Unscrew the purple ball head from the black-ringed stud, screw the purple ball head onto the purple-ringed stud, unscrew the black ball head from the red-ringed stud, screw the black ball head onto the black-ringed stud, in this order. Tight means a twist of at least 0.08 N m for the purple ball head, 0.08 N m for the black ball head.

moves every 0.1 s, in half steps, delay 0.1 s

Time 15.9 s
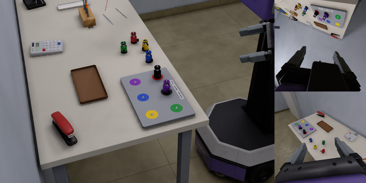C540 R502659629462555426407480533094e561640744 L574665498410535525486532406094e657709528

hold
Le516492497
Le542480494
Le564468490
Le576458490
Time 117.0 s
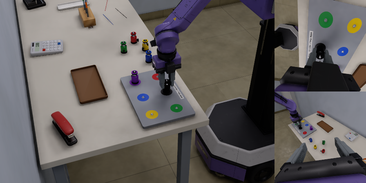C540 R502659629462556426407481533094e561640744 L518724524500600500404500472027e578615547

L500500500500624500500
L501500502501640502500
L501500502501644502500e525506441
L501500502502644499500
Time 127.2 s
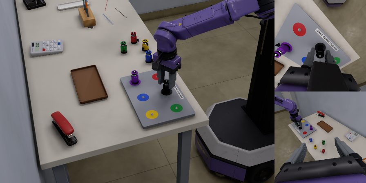C540 R502659629462556426407481533094e561640744 L518723524500600500584500445038e593633513

L500498500502352499500
L502498499500352500500e484468528
L502500499500352500500
L500500500500352500500
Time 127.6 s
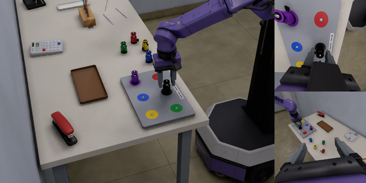C540 R502659629462556426407481533094e561640744 L518723524500600500597500526038e591627518

L500500500500352500500
L500500500500352500500
L500498500500352500500e481472541
L500500500502352499500
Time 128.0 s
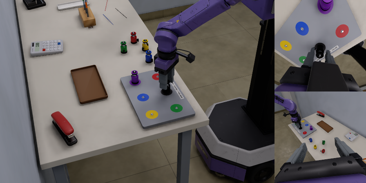C540 R502659630462556426407481533094e561640744 L518723525500600500536500593038e587621526

L502500499502352499500
L500500497500352500500
L499500498500352500500
L500500500500352500500e479484548
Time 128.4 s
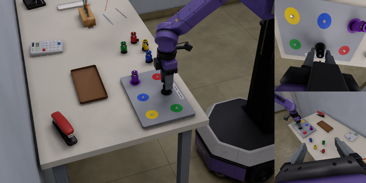C540 R502659629462556426407481533094e561640744 L518723524500600500465500593038e585618531

L500502500500352500500
L500504500500352500500
L500504500500352500500
L500502500500360500500
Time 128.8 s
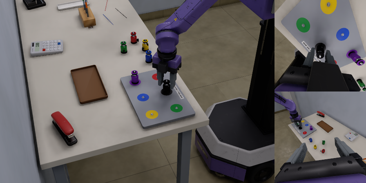C540 R502659629462556426407481533094e561640744 L518724524500600500407500536038e581616539

L500500500500400500500
L500500500500444500500
hold
L500500500500496500462
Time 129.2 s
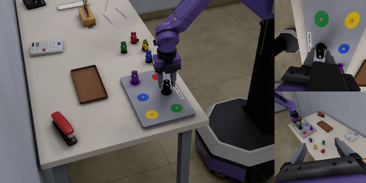C540 R502659630462555426407481533094e561640744 L518724524500600500402500483038e579615546

L500500500500500500500
L500500500
hold
L500500500500508500500
L500500500500542500500
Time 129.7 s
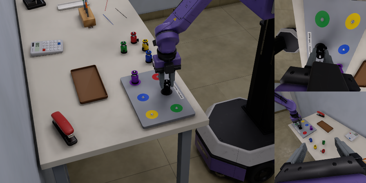C540 R502659630462556426407481533094e561640744 L518724524500600500402500482027e579615546

L500500500500584500500e514502466
L500500500500616500500
L500500500500630500500
L500500500500634500500
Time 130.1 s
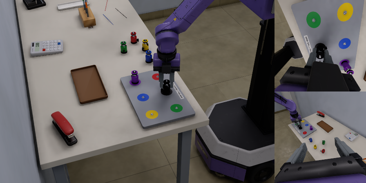C540 R502659630462555426407481533094e561640744 L518724524500600499404500527027e581616540

L500500500502636499500
L500500500502636499500
L500500500502636499500
L500500500500636500500e521520450
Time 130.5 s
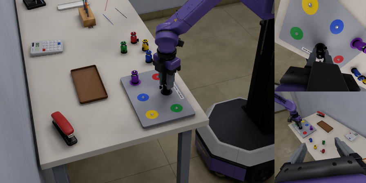C540 R502659630462555426407481533094e561640744 L518724524500600500441500581027e583617535

L500500500500636500500
L500500500500636500500
L500500500500634500500
L500500500501634502500
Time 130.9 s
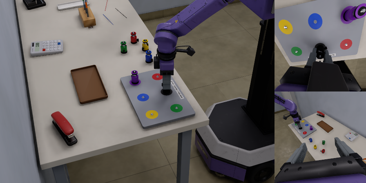C540 R502659629462555426407481533094e561640744 L518724524500600500514500599027e586621527

L500500500501636502500
L500500500501636502500e520530461
L500500500500636500500
L500500500500634500500
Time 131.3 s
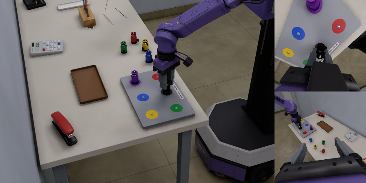C540 R502659630462555426407481533094e561640744 L518724524500600500579500562027e589625521

L500500500500636500500
L500500500500636500500e516532472
L500500500500636500500
L500500500500630500500
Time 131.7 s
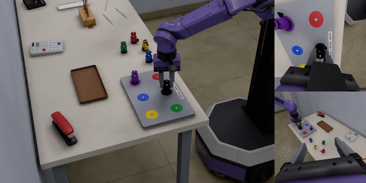C540 R502659630462555426407481533094e561640744 L518724524500600500599500490027e591629516

L500500500500624500500
L500500500500616500500e509530482
L500500500500610500500
L500500500500600500500
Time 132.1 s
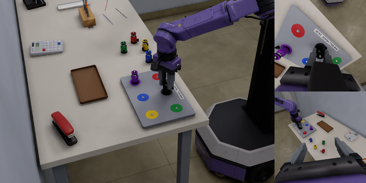C540 R502659630462556426407481533094e561640744 L518724524500600500563500423027e594635512

L500500500501592502500
L501500502500578500500
L501500502500566500500
L500500500500544500500
